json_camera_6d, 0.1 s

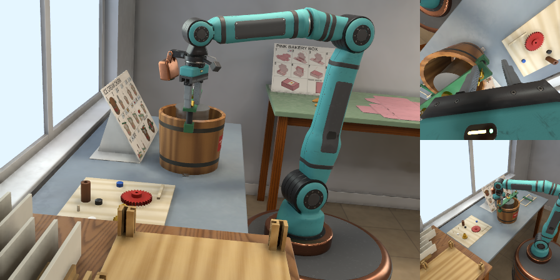R -58 -121 1521, -9 94 32, -44 25 -86, 50. Base. Camera 645, 8 -95 -31
{"arm": {"position": [-0.058, -0.121, 1.521], "rotation": [0.892, 0.216, -0.396, -0.443, 0.250, -0.861], "gripper": 0.050}, "base": [0.000, 0.000, 0.000]}

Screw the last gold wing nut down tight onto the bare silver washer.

{"arm": {"position": [-0.081, -0.119, 1.511], "rotation": [0.943, 0.175, -0.283, -0.323, 0.277, -0.905], "gripper": 0.050}, "base": [0.000, 0.000, 0.000]}
